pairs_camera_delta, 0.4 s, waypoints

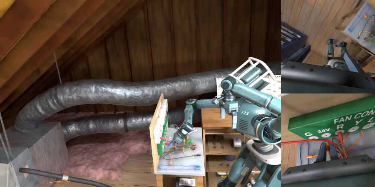R 212 387 1745, -58 72 38, 20 -33 92, 12. L 461 146 1248, 11 94 32, -14 -31 94, 110. Base. Camera 1038, -11 -94 -32

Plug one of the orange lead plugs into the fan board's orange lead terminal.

R: position x=-9 y=+1 z=+1 grip=-12 | base forward=+0 left=+0 turn_left=+0.0
